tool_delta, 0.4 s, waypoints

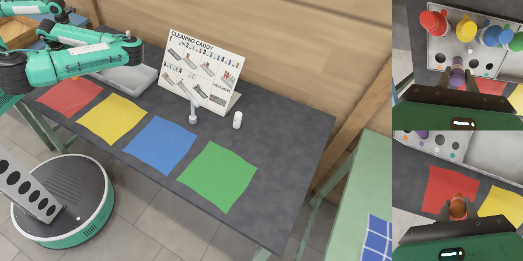R -612 823 1038, 1 98 18, 100 0 -5, 35. L -688 871 1287, 0 100 -1, 85 -1 -53, 35. Base. Camera 1008, 0 79 61, 100 0 0

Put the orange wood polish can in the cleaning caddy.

R500500500500500500465 L500501513500500500465 B500500500
